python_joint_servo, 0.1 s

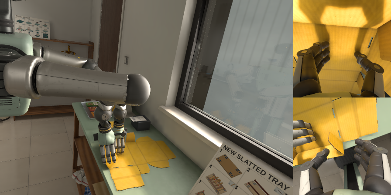R joints 91 24 -116 117 -68 -23 -71, 442 -106 93, 21 -3 -98, -32 -95 -4, 67, tips 0 -44 145, 23 41 147, 0 41 147, -23 41 146. L joints 81 8 -115 72 -62 0 58, 539 34 20, 0 -1 -100, 14 99 -1, 66, tips 0 42 145, 23 -41 147, 0 -41 147, -23 -41 147. Torso joints 829. Base. Camera 145 -817 669, 52 80 -31, 85 -50 15
right.servo_j([1.585, 0.427, -2.033, 2.037, -1.181, -0.399, -1.238])
right.gripper.move(0.067)
right.move_thumb(0.000, -0.044, 0.145)
right.move_index(0.023, 0.041, 0.147)
right.move_middle(0.000, 0.041, 0.147)
right.move_ring(-0.023, 0.041, 0.146)
left.servo_j([1.422, 0.131, -2.007, 1.260, -1.083, -0.005, 1.015])
left.gripper.move(0.066)
left.move_thumb(0.000, 0.042, 0.145)
left.move_index(0.023, -0.041, 0.147)
left.move_middle(0.000, -0.041, 0.147)
left.move_ring(-0.023, -0.041, 0.147)
torso.move(0.829)
base.move(0.000, 0.000, 0.000)

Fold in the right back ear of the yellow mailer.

right.servo_j([1.627, 0.522, -2.010, 2.062, -1.166, -0.325, -1.183])
right.gripper.move(0.066)
right.move_thumb(0.000, -0.043, 0.145)
right.move_index(0.023, 0.042, 0.146)
right.move_ring(-0.023, 0.041, 0.147)
left.servo_j([1.393, 0.117, -2.026, 1.221, -1.059, -0.012, 0.999])
left.gripper.move(0.067)
left.move_thumb(0.000, 0.041, 0.146)
left.move_index(0.023, -0.045, 0.148)
left.move_middle(0.000, -0.043, 0.147)
left.move_ring(-0.023, -0.042, 0.147)
torso.move(0.827)
